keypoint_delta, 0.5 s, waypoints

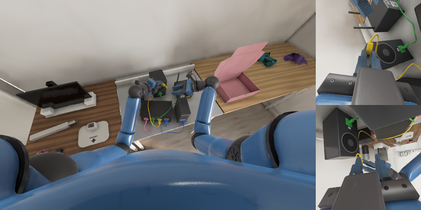R 108 560 425, -80 56 20, -21 5 -98, 34. L 12 553 479, 58 47 67, -38 88 -29, 13. Base. Camera 780, 0 87 49, 100 0 0

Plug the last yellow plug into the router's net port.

R516516519498506488479462501 L526532475509476510501498498 B500500500
